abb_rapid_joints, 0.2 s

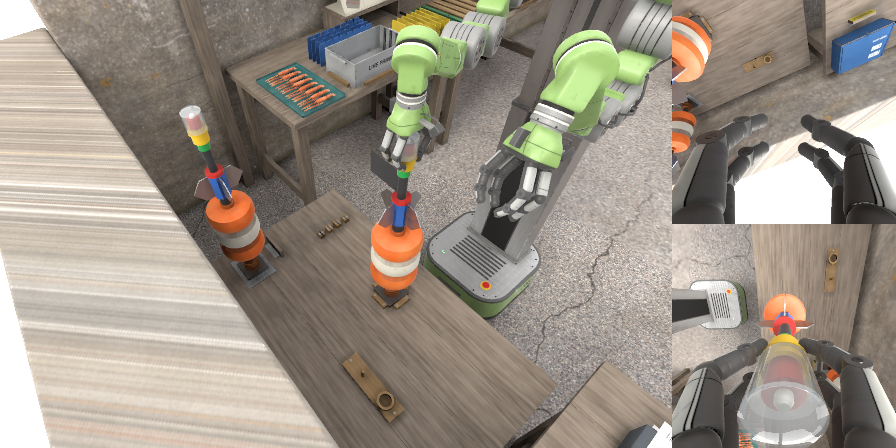R joints -19 61 31 26 104 165 123, 650 -2 632, -1 0 -100, 100 0 -1, 32, tips 19 -25 146, 18 24 145, -18 20 145, -18 -19 145. L joints 6 24 69 47 49 -134 -70, 683 259 707, 56 6 -83, 32 91 27, 35, tips 18 26 147, 18 -25 147, -18 -25 146, -18 25 146. Torso joints 828. Base. Camera 1180 459 1235, -36 -52 -77, -78 62 -6
T_ROB_R: MoveAbsJ [-19.0,60.7,31.4,26.0,104.3,165.4,123.3], vmax, fine, tool0;
T_ROB_R: g_MoveTo 32.4;
T_ROB_R: Set_thumb [19.1,-24.5,145.5];
T_ROB_R: Set_index [18.4,23.8,145.4];
T_ROB_R: Set_middle [-18.4,20.1,144.8];
T_ROB_R: Set_ring [-18.4,-19.5,144.8];
T_ROB_L: MoveAbsJ [5.7,24.4,68.9,46.7,49.5,-133.8,-69.7], vmax, fine, tool0;
T_ROB_L: g_MoveTo 35.3;
T_ROB_L: Set_thumb [18.2,25.8,146.7];
T_ROB_L: Set_index [18.4,-25.5,146.7];
T_ROB_L: Set_middle [-18.4,-25.2,146.4];
T_ROB_L: Set_ring [-18.4,25.3,146.4];
Set_torso [828.2];
Set_base [0.0,0.0,0.0];

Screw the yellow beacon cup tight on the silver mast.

T_ROB_R: MoveAbsJ [-19.0,60.9,31.3,25.7,104.3,165.5,123.3], vmax, fine, tool0;
T_ROB_R: g_MoveTo 46.0;
T_ROB_R: Set_thumb [18.6,-32.6,146.0];
T_ROB_R: Set_index [18.4,31.8,145.9];
T_ROB_R: Set_middle [-18.4,31.6,145.3];
T_ROB_R: Set_ring [-18.4,-32.0,145.3];
T_ROB_L: g_MoveTo 35.2;
T_ROB_L: Set_index [18.4,-25.4,146.8];
T_ROB_L: Set_middle [-18.4,-25.1,146.3];
T_ROB_L: Set_ring [-18.4,24.9,146.3];
